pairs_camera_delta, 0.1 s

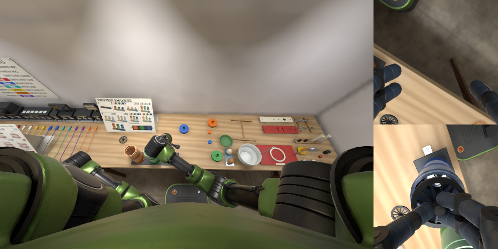R -115 153 776, 0 51 86, -31 82 -49, 2, tips 0 -9 144, 12 10 146, -12 9 146. L -520 303 697, 0 50 86, -88 42 -24, 76, tips 0 47 146, 12 -46 147, -12 -46 147. Base. Camera 968, 0 -51 -86

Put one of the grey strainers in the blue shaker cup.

R: position x=+0 y=+1 z=+2 rotation rx=-0.1 ry=-0.2 rz=+0.1 grip=-2 thumb thumb_x=+0 thumb_y=+8 thumb_z=-3 index index_x=+0 index_y=-7 index_z=-3 middle middle_x=+0 middle_y=-7 middle_z=-3 | L: position x=+0 y=+0 z=+0 rotation rx=+0.0 ry=-0.1 rz=+0.0 grip=+1 thumb thumb_x=+0 thumb_y=+0 thumb_z=+0 index index_x=+0 index_y=+0 index_z=+0 middle middle_x=+0 middle_y=+0 middle_z=+0 | base forward=+0 left=+0 turn_left=+0.0
